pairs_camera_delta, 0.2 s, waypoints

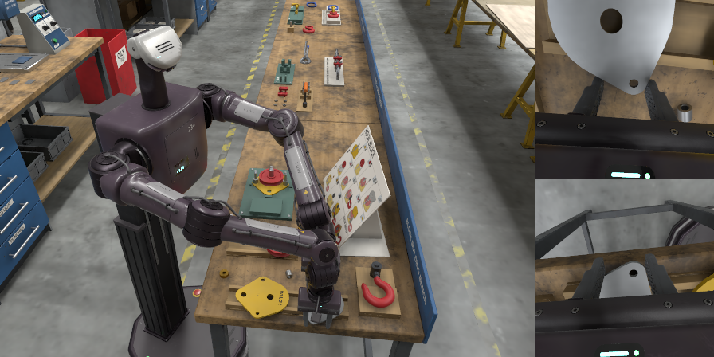R 138 402 1185, 1 80 61, -99 -7 11, 50. L 155 321 1295, 1 81 59, -100 -5 9, 51. Base. Camera 1920, -1 -80 -60

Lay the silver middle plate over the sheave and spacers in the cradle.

R: position x=+2 y=-7 z=+10 rotation rx=+1.3 ry=-1.0 rz=-0.8 grip=-1 | L: position x=-3 y=+6 z=-8 rotation rx=-1.3 ry=+0.6 rz=+0.8 grip=-1 | base forward=+0 left=+0 turn_left=+0.0
